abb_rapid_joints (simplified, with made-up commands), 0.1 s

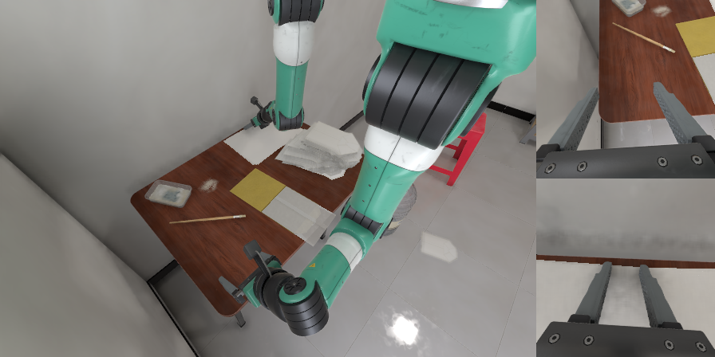R joints 96 -3 71 -137 35 -62, 54 -583 726, 33 -65 -69, -89 -45 0, 40. L joints 34 -15 123 -132 106 -80, 240 151 886, 34 -63 -69, -88 -48 0, 80. Torso joints 318. Base. Camera 225 391 1456, -17 -64 -75, -96 28 -2
T_ROB_R: MoveAbsJ [96.5,-2.7,71.5,-136.8,35.3,-61.6], v10, fine, tool0;
T_ROB_R: g_MoveTo 40.3;
T_ROB_L: MoveAbsJ [34.0,-14.9,123.2,-131.6,106.4,-80.2], v10, fine, tool0;
T_ROB_L: g_MoveTo 80.0;
Set_torso [317.6];
Set_base [0.0,0.0,0.0];

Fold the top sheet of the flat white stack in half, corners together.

T_ROB_R: MoveAbsJ [96.3,-2.5,70.9,-137.0,35.1,-61.4], v30, fine, tool0;
T_ROB_L: MoveAbsJ [34.1,-14.9,123.4,-131.6,106.6,-80.2], v10, fine, tool0;
